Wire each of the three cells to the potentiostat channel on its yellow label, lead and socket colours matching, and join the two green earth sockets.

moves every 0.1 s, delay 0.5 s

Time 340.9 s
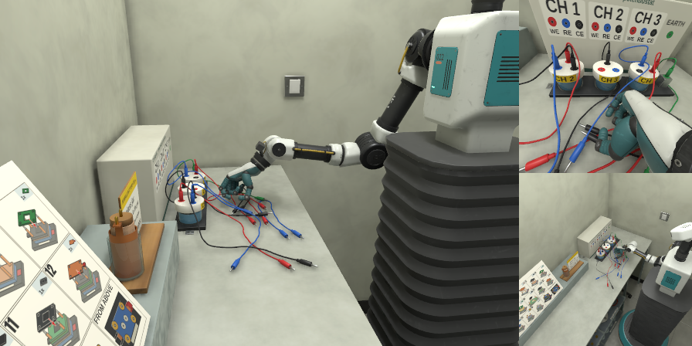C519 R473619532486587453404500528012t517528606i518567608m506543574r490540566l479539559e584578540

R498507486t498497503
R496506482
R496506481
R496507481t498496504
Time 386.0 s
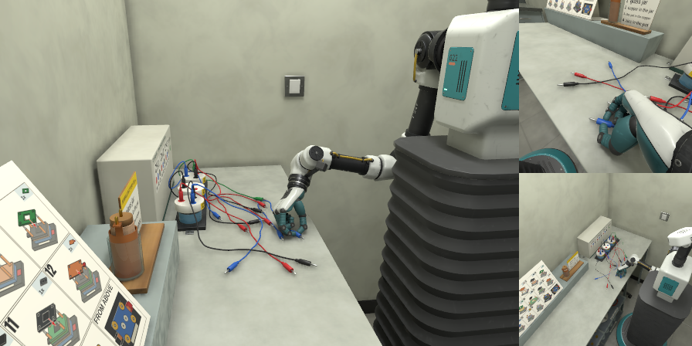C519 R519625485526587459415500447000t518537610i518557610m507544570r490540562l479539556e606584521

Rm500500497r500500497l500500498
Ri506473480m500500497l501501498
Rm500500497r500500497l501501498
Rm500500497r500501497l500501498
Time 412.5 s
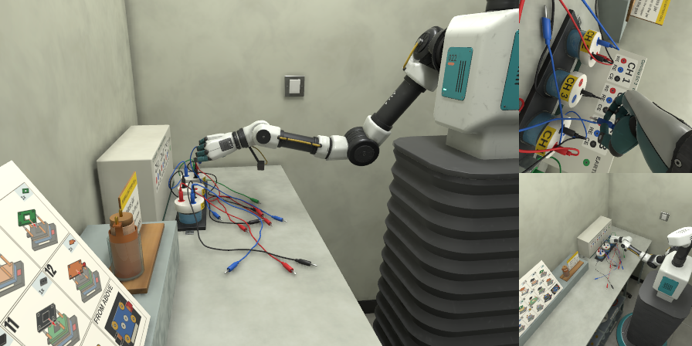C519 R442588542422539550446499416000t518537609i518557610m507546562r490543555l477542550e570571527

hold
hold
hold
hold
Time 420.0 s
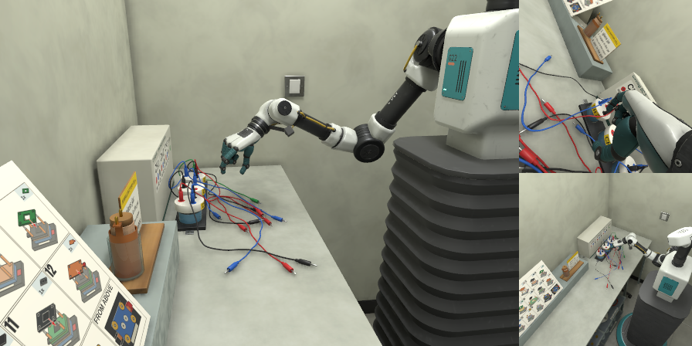C519 R475589519473596494432476430042t515507620i515587620m506543574r490540566l478539560e578572539

R512533494489509481500
R507536496492508486500
R504529498496505493500
R502517499
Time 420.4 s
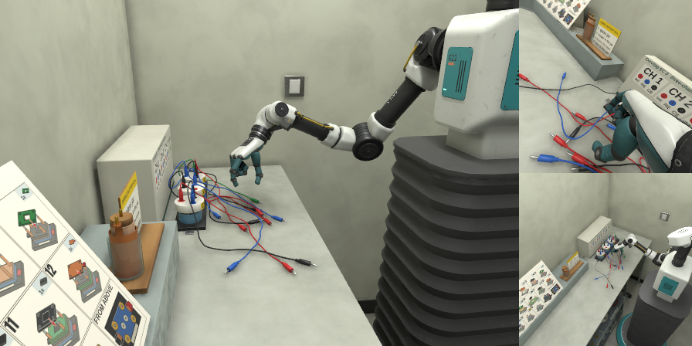C519 R485597513506596473420488441042t515507620i515587620m506543574r490540566l478539560e578571541

R501507499
R501501499
hold
hold
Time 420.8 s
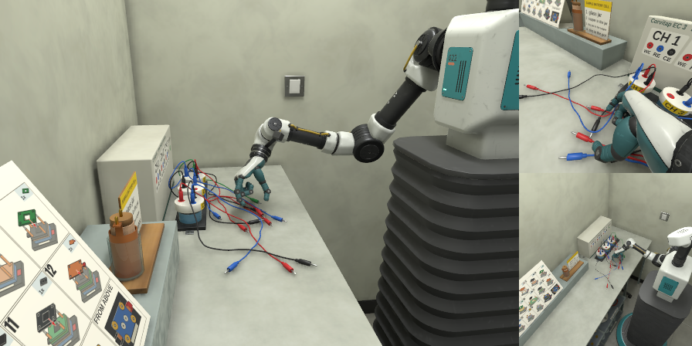C519 R490611511525587458412502452042t515507620i515587620m506543574r490540566l478539560e578572539

hold
hold
R500499499
hold
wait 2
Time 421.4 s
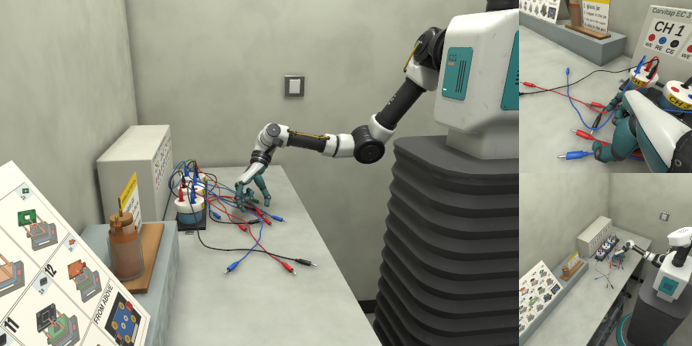C519 R490614511524587457412502453042t515507620i515587620m506543574r490540566l478539560e578572537

R504503492500501500500
R507507486500502501500
R509509483
R508509485500502501500
R506510488
R504511491
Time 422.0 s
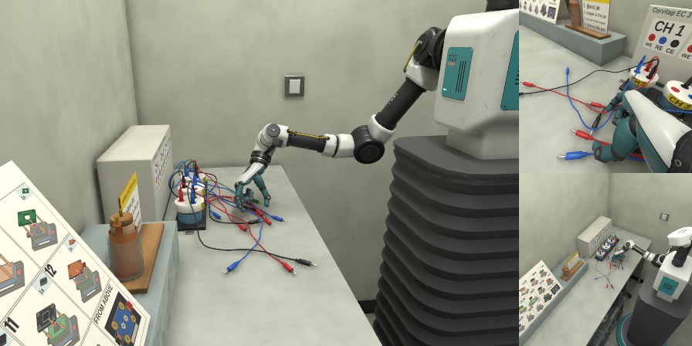C519 R490615510524587457412502453042t515507620i515587620m506543574r490540566l478539560e578573537

R502509495
R503507498
R507503501
R512501504
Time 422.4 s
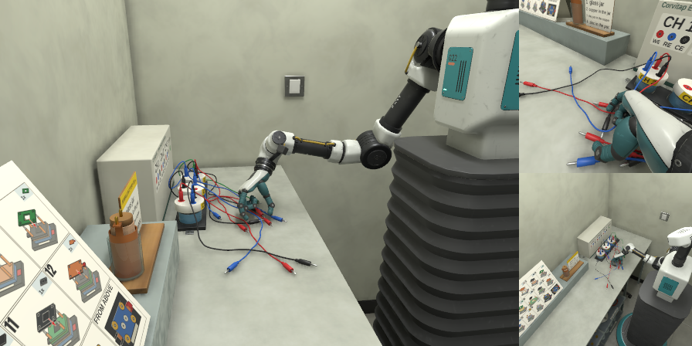C519 R492619505522587457410501455042t515507620i515587620m506543574r490540566l478539560e582575533

R517500507t500499500
R520500509
R520500509i500497500
R518501507t500502497i500495497
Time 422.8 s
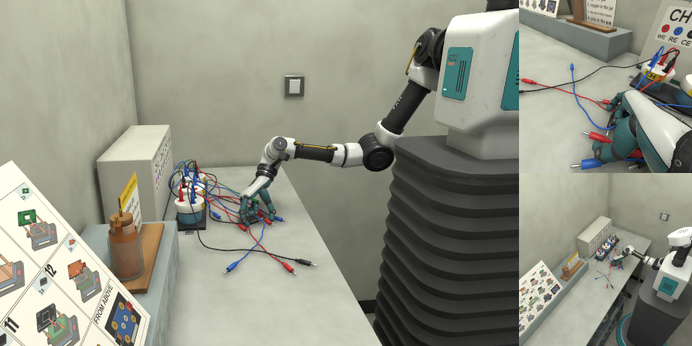C519 R493622503522587456410500456043t515507620i515587620m506543574r490540566l478539560e583577531

R513502503t500504499i500493501
R507503499t501512499i502484500m501500498r500500498l501501498
R501505496t501522497i503472496m501500497r500500497l501500497
R498507493t502524495i504467493m500500497r500500497l501500497
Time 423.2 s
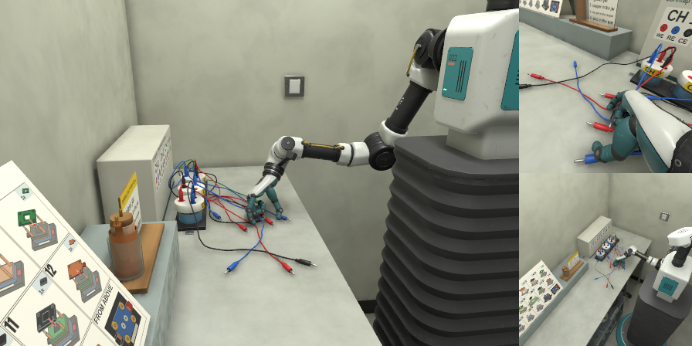C519 R499622506521587456410500456045t515507620i515590620m506543574r490540566l478539560e589577535

R498509493t503525492i505465489m500500497r500500497l501500497
R499509493t500486495i500509501m500500503r500500503l500500502
R501507494t499485497i499512501r500500503
R501506495t500502495i501494493
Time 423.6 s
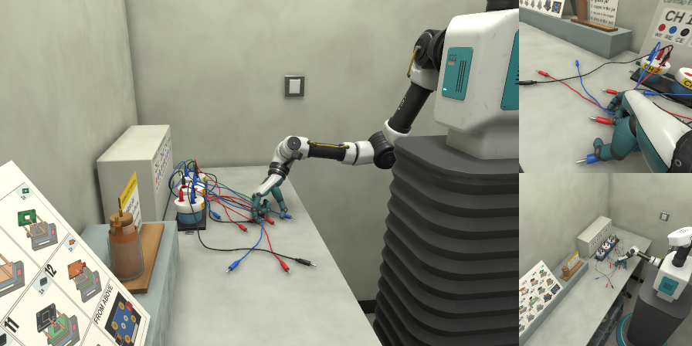C519 R502623507520588456410499456036t516515618i514589619m506543573r490540565l479539559e593577539

R500507496t502527488i503480487m500500499r500500499l500500499
Rt504535481i505472481m500500497r500500497l500500497
Rt504528481i505477484m500500497l501500497
Rt504526483i504479487m500500497r500500497l501501497
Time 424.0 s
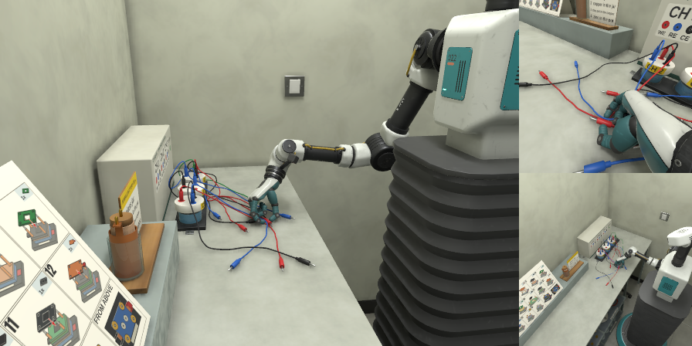C519 R499625505521587456410499456011t517528612i518566614m506543572r490540564l479539558e590578535

Rm500500497r500500497
Rt505525481i505479486m500500497l500500498
Rm500500497r500500497l500500498
Ri505478484m500500497l500500498
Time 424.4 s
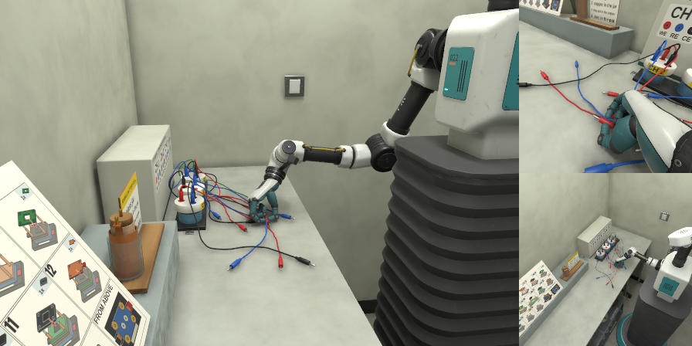C519 R499625504520588456410499456000t517537607i519560606m506543571r490540564l479539557e589578533

hold
Rm501500497r499501498l500501498
hold
hold
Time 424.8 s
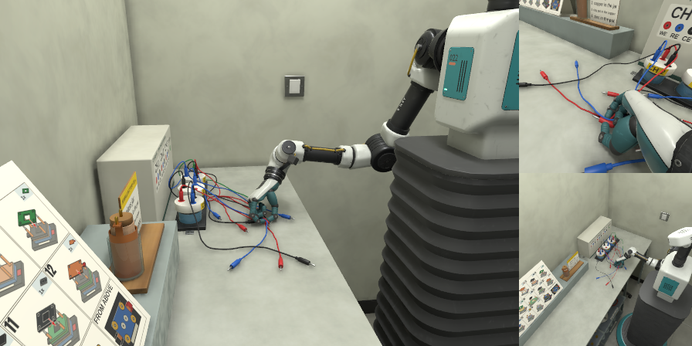C519 R499625504520588457410499456000t517539608i518560608m506543568r490540560l479539554e589578533

Ri505477484m500501499r500501499l500501499
hold
hold
Rt504524481m500501499r500502499
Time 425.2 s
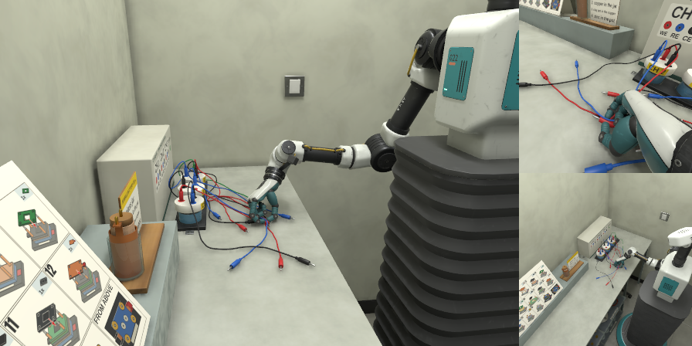C519 R499625504520588457410499456000t517540607i518561608m506543565r490541558l479540552e589578533

hold
hold
hold
R502498499
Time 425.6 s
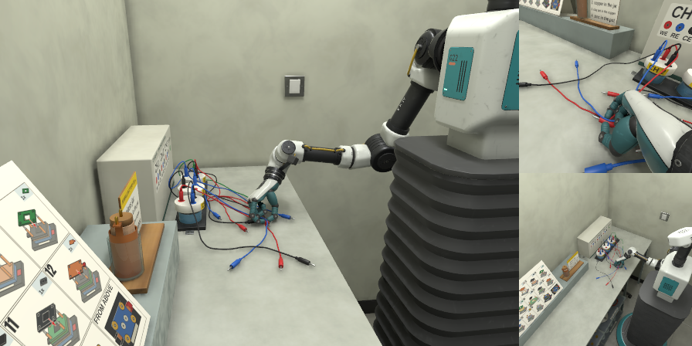C519 R499625504520588457410499456000t517540607i518561608m506544563r490542557l478541551e589578533

R502489499
R500471501501498500500
R497455504502497503500t504521485i504479486l500501500
R493446511506493508500t503517488i503483489m500501499r500501499l500501499
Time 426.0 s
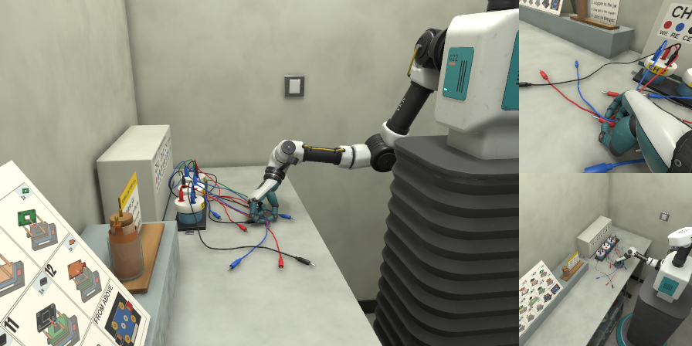C519 R499625504521588457410499456000t517540607i518561608m506545562r490543556l478541551e589578533

R490445518509490512500t503518487i503482488r500500499
R486446523512490513500t504520485i504480486m500500501
R484450526512491513500t503518487i503482488m500500501
R482452528513493512500t502514491i502485491
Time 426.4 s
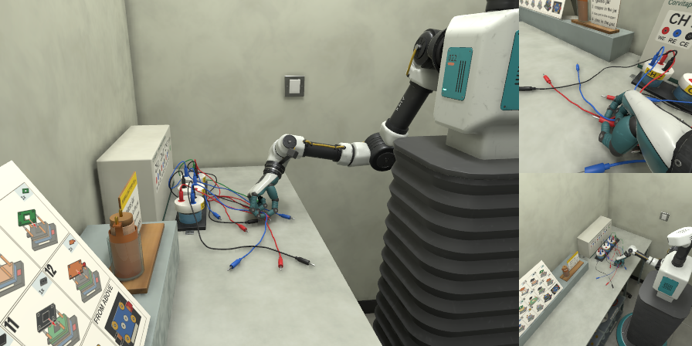C519 R499615505521589458411499454000t517540607i518561609m506545562r490543556l478542551e589577537

R482454530513495512500t503512493i503487493
R482455531512497511500l500500501
R482455531512498511500t502512492
R483453531512498510500
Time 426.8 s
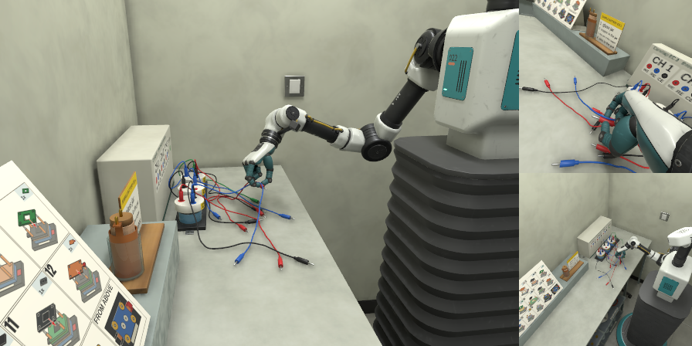C519 R493594515509596475419492442000t517540607i518561609m506545562r490543555l478542550e584570546

R484454529511499510500
R484451527510500510500
R486450524510500510500
R489446521509500511500t502513492i501486491r500500501
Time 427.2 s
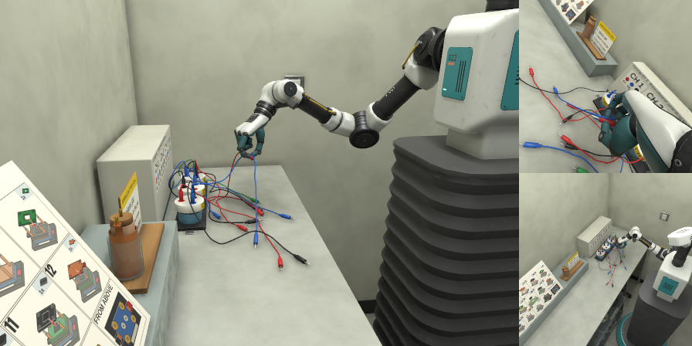C519 R485578527495599491424490436000t518540607i520561609m506546563r490543555l478542550e579564553

R491442520508500512500t502515490i501483489
R493441517507500512500t503517488i502481487
R495439516506500512500t503519486i501478484
R496437515505501513500t504520484i503475481
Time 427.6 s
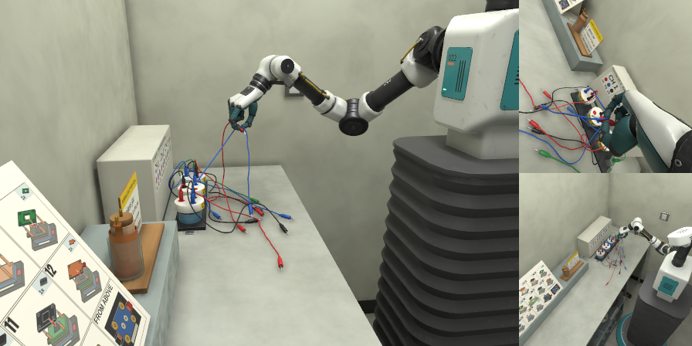C519 R477559540481598506426490434000t518541606i520561610m506546563r490543555l478542551e572555559

R497435515504501514500t505522482i505472478
R498438513503502513500
R499441513502502513500t504515490i504475480
R502439514502503513500t504515490i504472477
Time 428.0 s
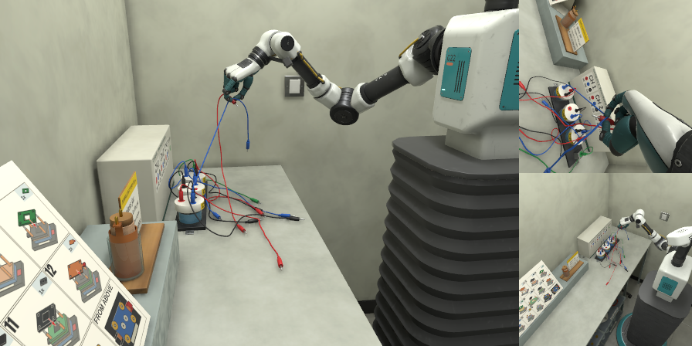C519 R472538548467593516428486432000t516542606i519563611m506546563r490543556l478542551e566546563

R508496501500500501500t504513491i504468472 B500500500
Rt502504500i505465466m500499500
Ri505469467
Rt501503503i505475476
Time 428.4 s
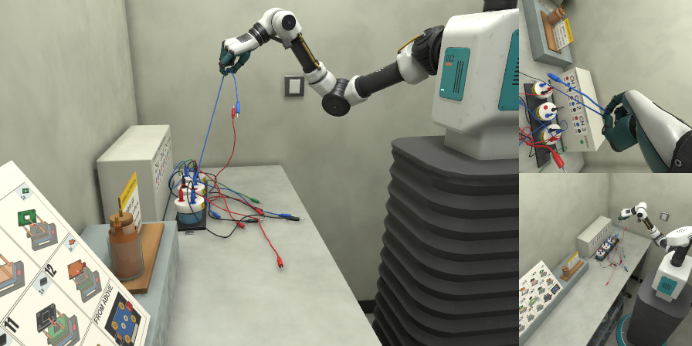C519 R466518551454586521431480431000t518555600i521562614m506546563r490543556l478542551e559538563

Rt501503502i505474475l500499500
hold
R504485503
R506487504
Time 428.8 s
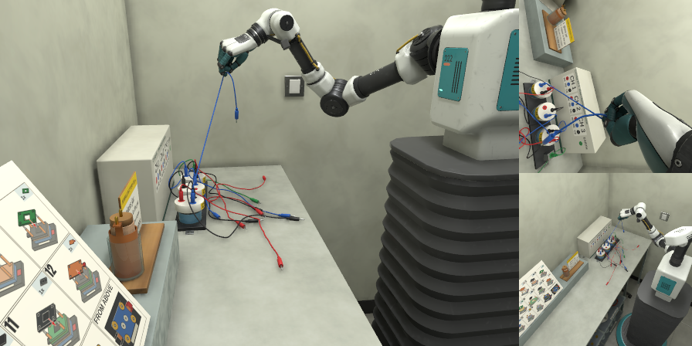C519 R468520550455587521431481430000t521563593i520554612m506545562r490543556l478542551e560539563

R506487504
R505488503
R504488502
R504489502
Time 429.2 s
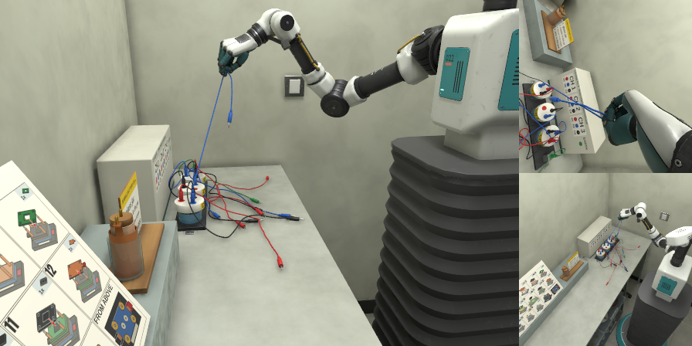C519 R466521550455587520431481430000t521563593i520554612m506545562r490543556l478542551e560539562

R504489502
R504489501
R504490501
hold
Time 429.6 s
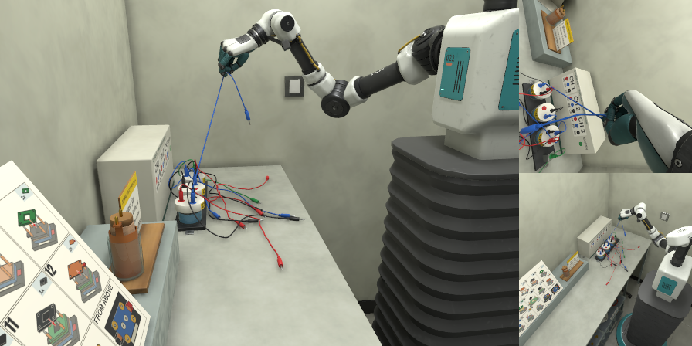C519 R467521550454587521431480430000t521563593i520554612m506545562r490543556l478542551e560540562

hold
hold
hold
hold
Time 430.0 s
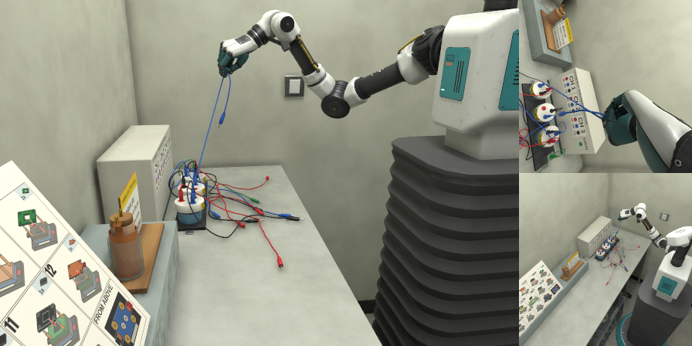C519 R467521549454586521431480430000t521562593i520553612m506545562r490543556l478542551e559540561

hold
hold
hold
hold
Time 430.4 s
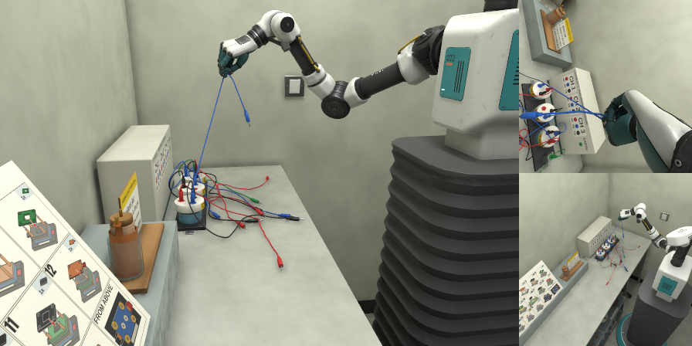C519 R467522549454586521431480430000t521562593i520553612m506545562r490543556l478542551e559540561

hold
hold
hold
hold
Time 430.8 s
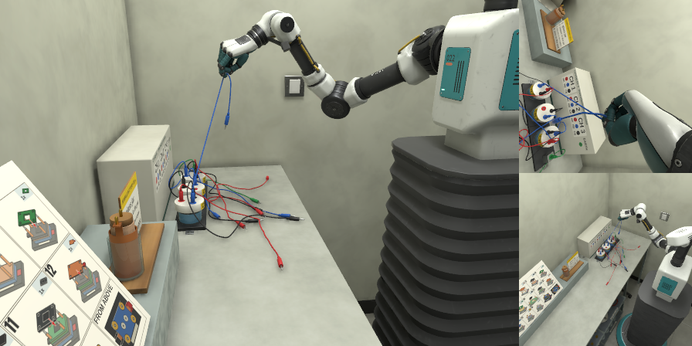C519 R466522549454586521431480430000t521562593i520553612m506545562r490543556l478542551e559540561

hold
hold
hold
hold
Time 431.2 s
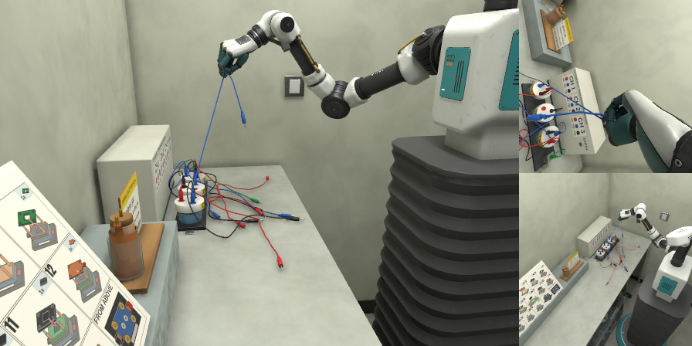C519 R466522549454586521431480430000t521562593i520553612m506545562r490543556l478542551e559540561

hold
hold
hold
hold
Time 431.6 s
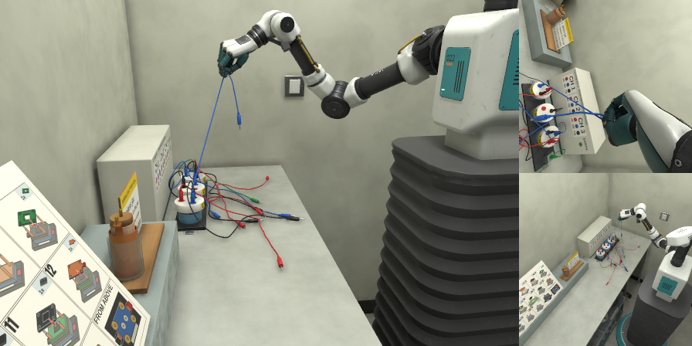C519 R466522549454586521431480430000t521562593i520553612m506545562r490543556l478542551e559540561

hold
hold
hold
hold
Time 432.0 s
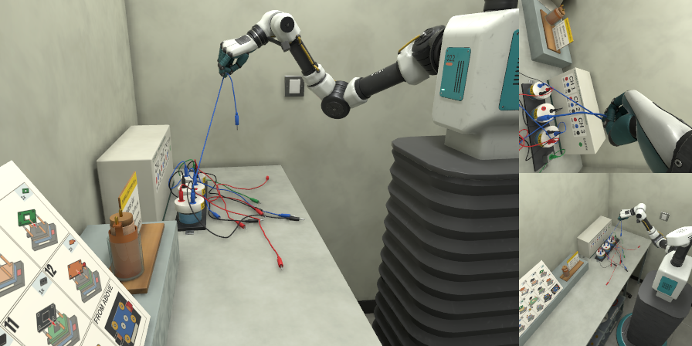C519 R466522549454586521431480430000t521562593i520553612m506545562r490543556l478542551e559540561

hold
hold
hold
hold
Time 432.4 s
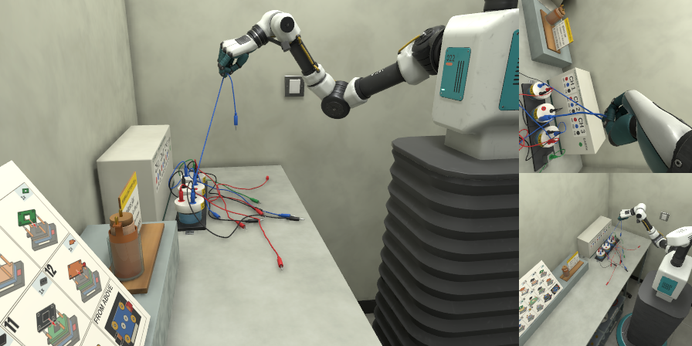C519 R466522549454586521431480430000t521562593i520553612m506545562r490543556l478542551e559540561

hold
hold
hold
hold
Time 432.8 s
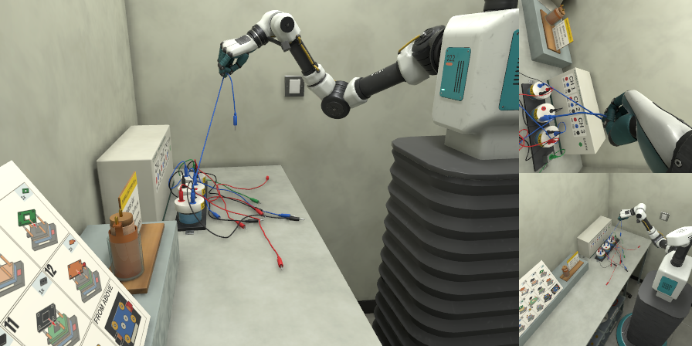C519 R466521549454586521431480430000t521562593i520553612m506545562r490543556l478542551e559540561

hold
hold
hold
hold
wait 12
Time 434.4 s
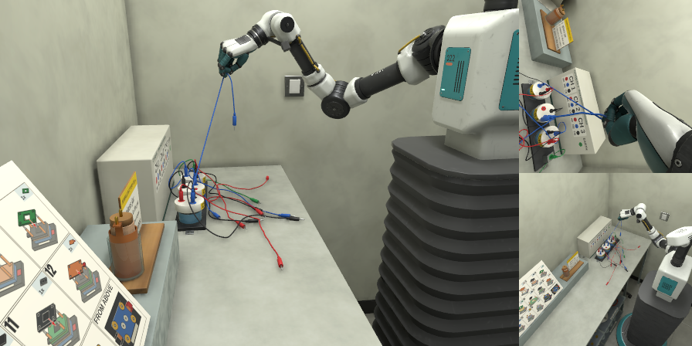C519 R467521549454586521431480430000t521562593i520553611m506545562r490543556l478542551e559540561

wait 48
Rt501504502
hold
hold
hold
hold
hold
hold
hold
hold
hold
hold
hold
hold
hold
hold
hold
hold
hold
hold
hold
hold
hold
hold
hold
hold
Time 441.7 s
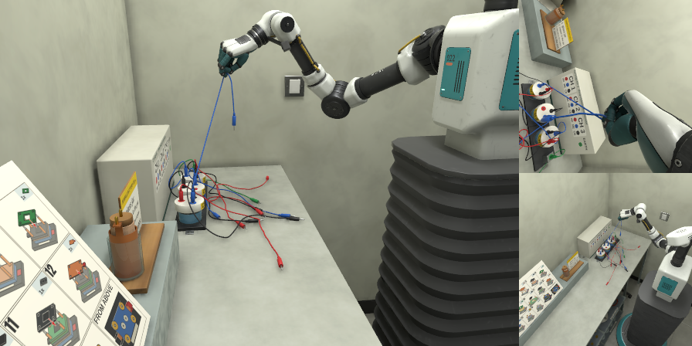C519 R467521549454586521431480430000t521562593i520553611m506545562r490543556l478542551e559540561

hold
hold
hold
hold
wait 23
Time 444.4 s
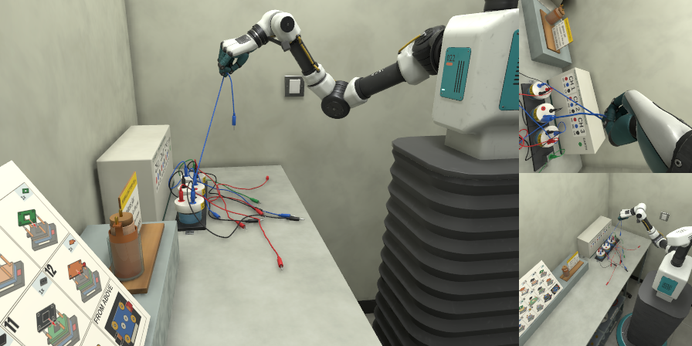C519 R467521550454586521431480430000t521562593i520553611m506545562r490543556l478542551e559540561

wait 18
R504499498
R504507495
R505515491i505476477
R506520486i505478480
R510523477499499499500t501504505i505481484
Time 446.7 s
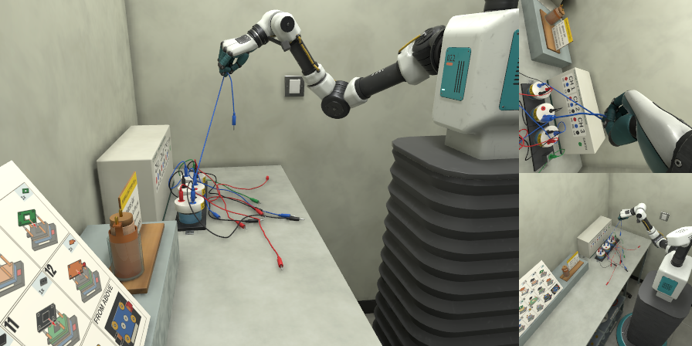C519 R467521550454586521431480430000t521562593i520553611m506545562r490543556l478542551e559540561

R514522469499497498500t500501507i503484488m500501499r499501499l500501499
R519515461499495498500t499498509i502488491m500501498r499501498
R523508458499493497500t499496510i502490493m500501499
R526503456499491495500r500499500
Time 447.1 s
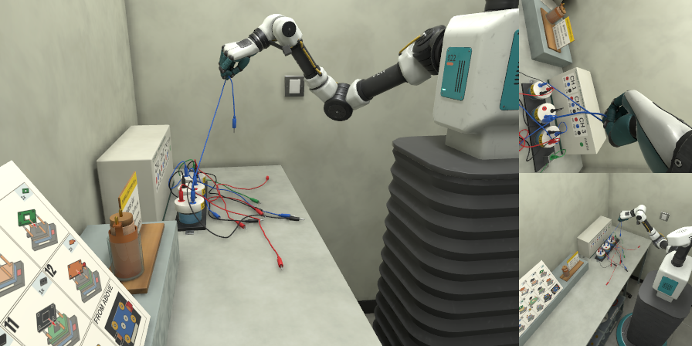C519 R468526548453586521431479431000t520561592i520550607m506545562r490543556l478542551e563545561

R526501455499488494500m500499501
R522502455499486494500t500498509i502489492l501499501
R519505455498486494500t500500508i503487490r500500501
R515509453498485493500t500497510i502490493
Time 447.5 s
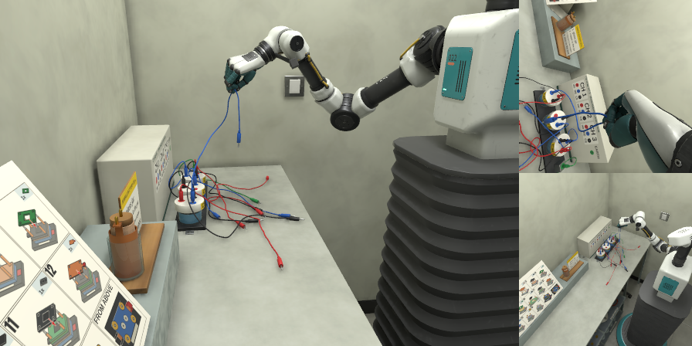C519 R473534537453587519433480428000t520560592i520550607m506546561r490544555l477542550e565551557

R512512452498484493500
R507515452498483492500
R504518454498484492500t500497509
R502521454498484493500m500500501
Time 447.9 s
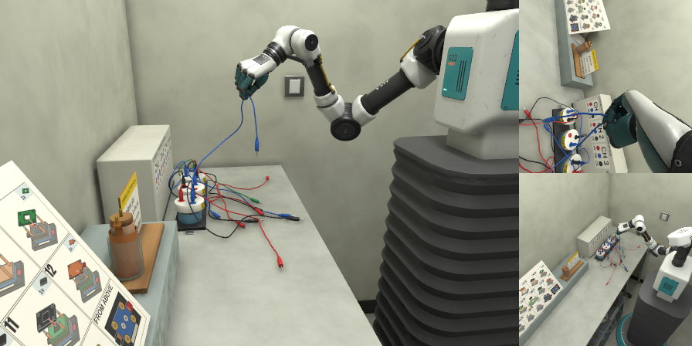C519 R484536516458590509446483417000t520560592i520550608m506545562r490543555l477542550e561558543

R500522455498485494500
R499523456499486494500
R497524457499488495500
R496527458499490496500
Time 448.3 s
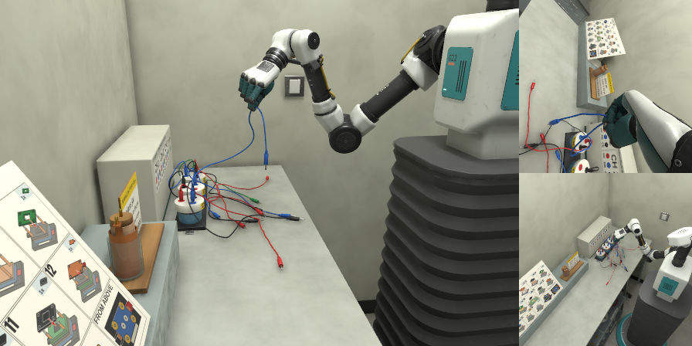C519 R488542496467594498465486407000t519559593i519550608m506545562r490543556l478541551e556563522

R494529460499492497500
R492533464499494497500
R490535469
R490535477500499500500t500498508i502489491
